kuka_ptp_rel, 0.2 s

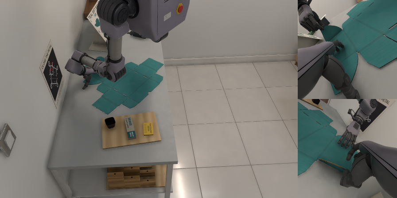R joints 10 -6 83 39 -90 -86, 436 -92 62, 1 14 -99, 3 99 14, 15, tips 17 28 104, 23 71 109, 5 44 74, -11 40 66, -27 38 59. L joints 5 -2 80 36 -84 -91, 392 148 -5, 1 -2 -100, -4 100 -2, 96, tips 15 38 107, 29 -132 105, 5 -133 106, -19 -133 102, -45 -124 83. Torso joints 703. Base. Camera -674 860 1110, 45 -53 -72, -77 -64 -2

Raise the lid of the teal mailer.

R: PTP_REL {A1 0.00, A2 0.19, A3 0.22, A4 0.16, A5 -0.18, A6 0.11}
R: GRIP(12.5)
R: SET_thumb({thumb_x -0.8, thumb_y -2.1, thumb_z 0.6})
L: PTP_REL {A1 0.02, A2 -0.09, A3 -0.05, A4 -0.05, A5 0.03, A6 0.00}
L: SET_middle({middle_x 0.0, middle_y -1.0, middle_z -0.5})
